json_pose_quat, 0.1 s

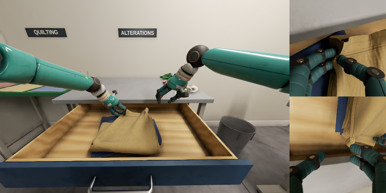R 634 -101 794, 35 34 -87, -29 93 25, 44, tips 0 -31 146, 12 30 147, -12 30 147. L 680 126 684, 25 -49 -84, -36 -85 39, 0, tips 0 6 141, 12 -11 145, -12 -9 144. Base. Head 0 23. Camera 195 0 1002, 92 0 -39, 0 -100 0
{"right": {"position": [0.634, -0.101, 0.794], "rotation": [0.202, -0.118, 0.960, 0.153], "gripper": 0.044, "thumb": [0.000, -0.031, 0.146], "index": [0.012, 0.030, 0.147], "middle": [-0.012, 0.030, 0.147]}, "left": {"position": [0.680, 0.126, 0.684], "rotation": [0.231, 0.947, -0.147, 0.169], "gripper": 0.000, "thumb": [0.000, 0.006, 0.141], "index": [0.012, -0.011, 0.145], "middle": [-0.012, -0.009, 0.144]}, "base": [0.000, 0.000, 0.000], "head": [0.000, 0.400]}

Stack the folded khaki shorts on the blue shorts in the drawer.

{"right": {"position": [0.635, -0.101, 0.794]}, "left": {"position": [0.681, 0.127, 0.683], "rotation": [0.233, 0.947, -0.144, 0.170], "thumb": [0.000, -0.010, 0.132], "index": [0.012, 0.006, 0.137], "middle": [-0.012, 0.006, 0.137]}, "head": [-0.002, 0.400]}
